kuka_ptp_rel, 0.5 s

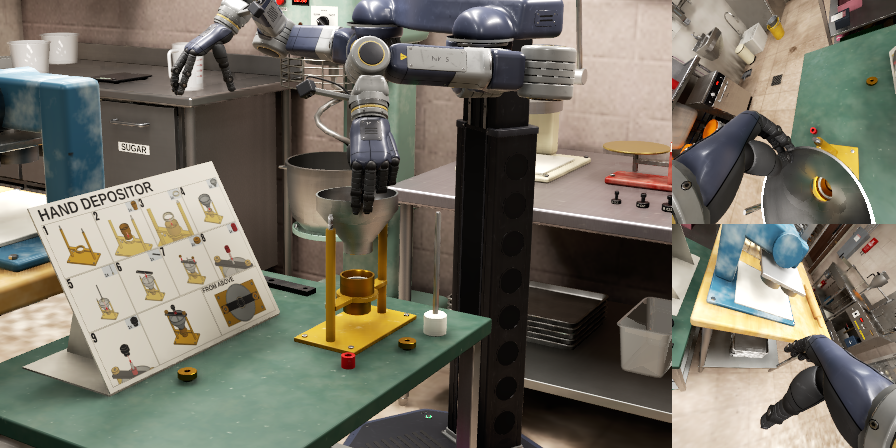R joints 61 95 -61 108 77 -90 45, 482 -238 1125, 0 0 -100, 100 0 0, 96, tips 15 -12 123, 21 106 124, 4 106 125, -13 107 122, -28 104 102. L joints 74 96 -86 92 66 -91 84, 474 463 1020, -4 -12 -99, -38 -92 12, 0, tips 15 -41 124, 24 -52 125, 6 -53 125, -10 -42 56, -22 -42 51. Torso joints 569. Base. Camera 1233 1873 1419, -44 -86 -26, -89 45 0

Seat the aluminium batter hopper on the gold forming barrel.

R: PTP_REL {A1 0.02, A2 0.05, A3 0.07, A4 0.08, A5 0.05, A6 -0.06, A7 0.07}
L: PTP_REL {A1 0.25, A2 -0.70, A3 -0.32, A4 0.21, A5 -0.37, A6 0.37, A7 0.23}
L: GRIP(0.2)
